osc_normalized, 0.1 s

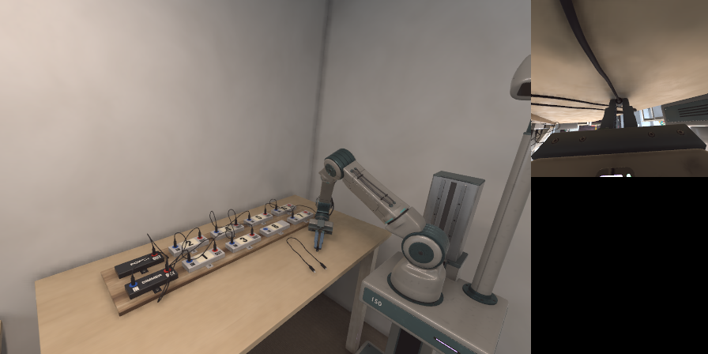R 53 -400 16, 64 41 -65, -54 84 0, 10. Base. Camera 912 184 646, -63 -71 -30, -76 65 4

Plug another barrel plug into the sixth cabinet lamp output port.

[0.000, -0.004, 0.024, -0.005, 0.005, 0.006, 0.99, 0.000, 0.000, 0.000]
